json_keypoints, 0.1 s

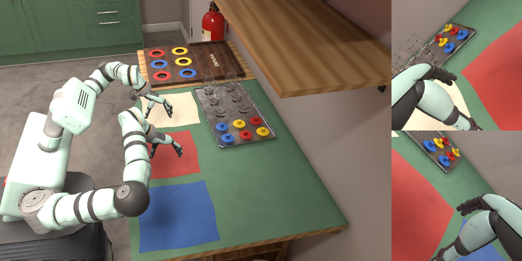R 548 -20 92, -1 0 -100, 100 0 -1, 81, tips 13 -10 103, 18 89 104, 3 90 105. L 541 213 87, -6 -13 -99, -100 -2 6, 81, tips 13 10 103, 18 -89 104, 3 -90 105. Base. Camera 521 -886 943, 12 75 -65, 99 -16 0
{"right": {"points": [549.0, -19.7, 211.9, 498.0, -20.1, 92.2, 598.6, -20.2, 91.7], "thumb": [12.7, -10.4, 103.3], "index": [17.8, 89.0, 104.3], "middle": [3.4, 89.7, 105.3]}, "left": {"points": [548.4, 229.4, 206.0, 491.1, 212.3, 90.5, 591.4, 214.3, 84.2], "thumb": [12.7, 10.4, 103.3], "index": [17.8, -89.1, 104.2], "middle": [3.5, -89.6, 105.2]}, "base": [0.0, 0.0, 0.000]}

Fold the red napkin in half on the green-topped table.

{"right": {"points": [548.8, -19.8, 211.6, 497.7, -20.2, 91.9, 598.3, -20.3, 91.3], "thumb": [12.6, -10.3, 103.3], "middle": [3.4, 89.6, 105.3]}, "left": {"points": [549.1, 206.5, 206.8, 493.4, 196.1, 89.7, 593.9, 196.6, 85.1]}}
